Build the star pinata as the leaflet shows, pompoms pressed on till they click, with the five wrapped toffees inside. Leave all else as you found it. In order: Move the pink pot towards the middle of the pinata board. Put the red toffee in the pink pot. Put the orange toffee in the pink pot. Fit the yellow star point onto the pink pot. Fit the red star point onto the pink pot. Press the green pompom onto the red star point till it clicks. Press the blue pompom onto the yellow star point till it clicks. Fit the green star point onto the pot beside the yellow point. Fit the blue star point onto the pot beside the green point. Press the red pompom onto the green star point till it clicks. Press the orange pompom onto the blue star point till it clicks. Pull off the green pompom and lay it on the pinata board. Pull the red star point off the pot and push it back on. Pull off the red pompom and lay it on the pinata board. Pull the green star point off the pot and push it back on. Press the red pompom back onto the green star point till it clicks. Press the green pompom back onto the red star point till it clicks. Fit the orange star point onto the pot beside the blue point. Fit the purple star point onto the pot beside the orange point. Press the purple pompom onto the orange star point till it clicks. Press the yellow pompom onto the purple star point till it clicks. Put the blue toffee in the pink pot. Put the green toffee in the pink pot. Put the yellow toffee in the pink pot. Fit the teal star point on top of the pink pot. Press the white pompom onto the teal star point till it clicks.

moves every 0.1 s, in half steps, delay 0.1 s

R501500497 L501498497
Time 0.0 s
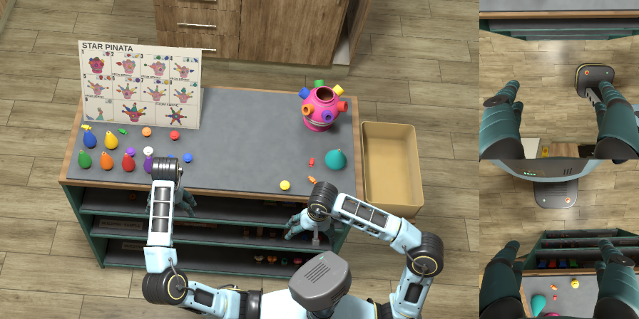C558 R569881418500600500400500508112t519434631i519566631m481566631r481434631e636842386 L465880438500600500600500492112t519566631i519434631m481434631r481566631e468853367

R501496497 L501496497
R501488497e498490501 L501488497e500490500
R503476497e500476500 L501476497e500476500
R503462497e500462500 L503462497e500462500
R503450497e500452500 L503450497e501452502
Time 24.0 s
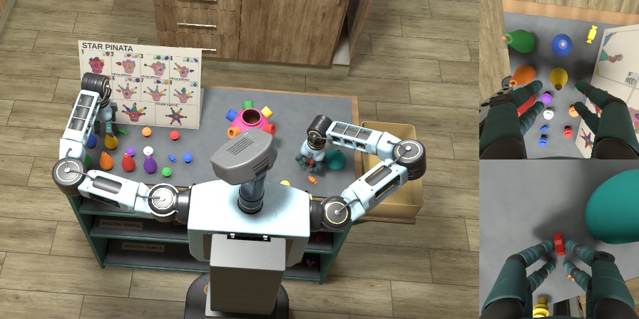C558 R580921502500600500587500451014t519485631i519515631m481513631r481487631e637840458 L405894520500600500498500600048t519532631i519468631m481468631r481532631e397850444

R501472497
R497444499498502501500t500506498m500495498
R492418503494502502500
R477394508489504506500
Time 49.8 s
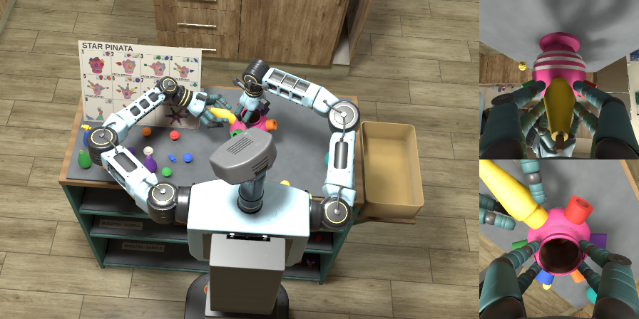C558 R527885528499600501570500572053t519466630i519535631m481535631r481466631e590828484 L503892532588546486515500599042t519529630i519471630m481471631r481529631e414856475

Ri502479496m502479496r502519497 L423458511
Ri502479496m502479496r502519496 L409452512t500499500
Ri502479496m502479496r502519496 L403454503500500506500r500499500
Ri502479496m502479496r502519496e498506501 L402464489502498516500e472472465
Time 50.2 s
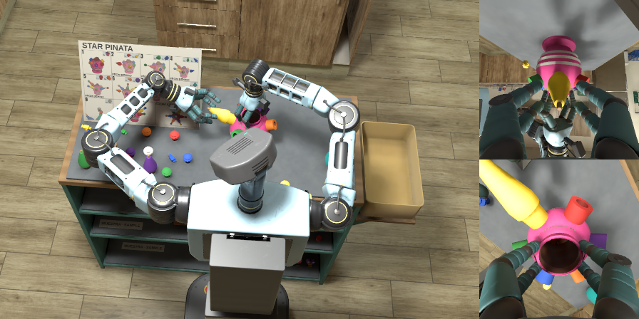C558 R527885528499600501570500572053t518466630i519535631m481535631r481466631e590828484 L492886533588546487515500599049t519533631i519468631m481467631r481533632e411855471

Ri502479496m502479496r502519496 L404474471505496530500
Ri502479496m502479496r502519497 L407486459504494541500
Ri502479496m502479496r502519497 L410492452506494545500
Ri502479496m502479496r502519496 L411496447504494547500
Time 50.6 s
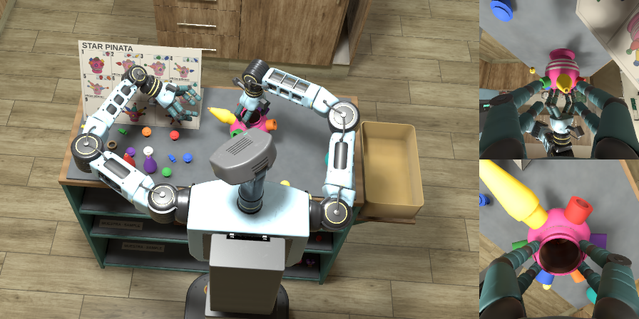C558 R527885528499600501570500572053t518466630i519535631m481535631r481466631e590828483 L475881530581557490513500599048t519532631i519468631m481467631r481532631e405850464

Ri502479496m502479496r502519496 L414498444505494549500
Ri502479496m502479496r502519497 L415500442504494552500
Ri502479496m502479496r502519496 L415502442504492552500
Ri502479496m502479496r502519496 L415504442501492551500
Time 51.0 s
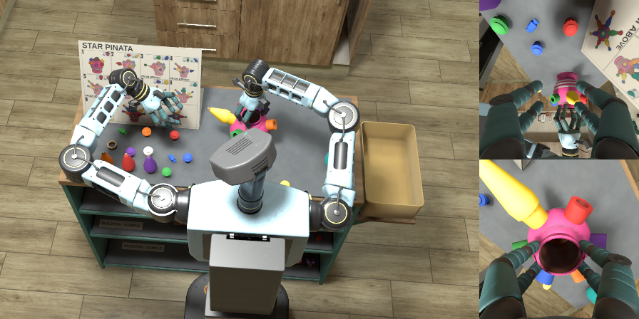C558 R527885528499600501570500572053t518466630i519535631m481535631r481466631e590828483 L460881522564577495509500600048t519532631i519468631m481467631r481532631e400848453

Ri502479496m502479496r502519497 L417504441501492551500
Ri502479496m502479496r502519497 L417506441501494551500
Ri502479496m502479496r502519496 L417508441501494551500
Ri502479496m502479496r502519496 L417512441499492551500
